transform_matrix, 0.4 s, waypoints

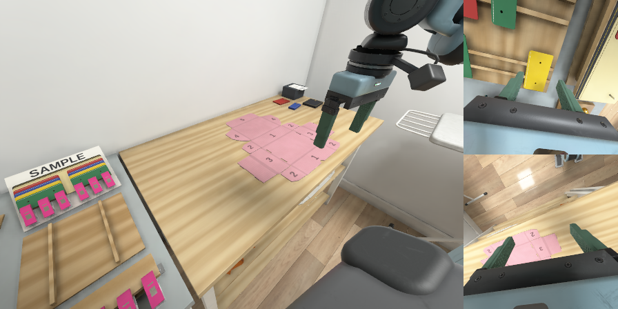R 370 -398 273, 0 0 -100, 0 100 0, 110. L 471 554 77, 0 -1 -100, -99 -10 0, 65. Base. Camera 207 -43 467, 68 -39 -62, -50 -87 0
right matrix: -1.000 0.000 0.001 0.370 0.000 1.000 0.000 -0.398 -0.001 0.000 -1.000 0.273; gripper: 0.110
left matrix: 0.101 -0.995 0.000 0.471 -0.995 -0.101 -0.006 0.554 0.006 0.000 -1.000 0.077; gripper: 0.065
base: 0.000 0.000 0.000

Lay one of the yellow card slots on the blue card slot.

left matrix: 0.099 -0.995 0.004 0.477 -0.995 -0.099 0.000 0.561 0.000 -0.004 -1.000 0.054
